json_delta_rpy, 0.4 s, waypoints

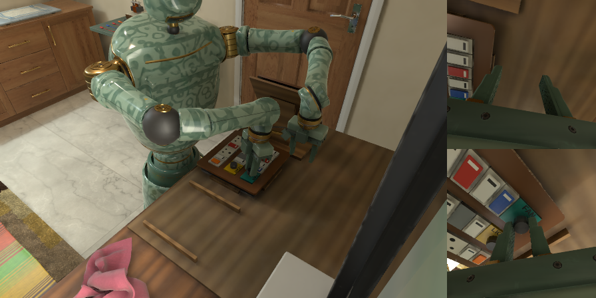R 478 9 86, -4 -13 -99, 95 -30 0, 22. L 557 160 111, 0 0 -100, 98 22 0, 57. Base. Camera 943 -507 740, -58 50 -64, 66 75 -1

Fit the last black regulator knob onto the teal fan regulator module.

{"right": {"position": {"x": -0.1, "y": -0.8, "z": -11.4}, "grip": 0.00}, "left": {"position": {"x": 0.0, "y": 0.0, "z": -0.1}}, "base": {"forward": 0.0, "left": -0.2, "turn_left": 0.0}}
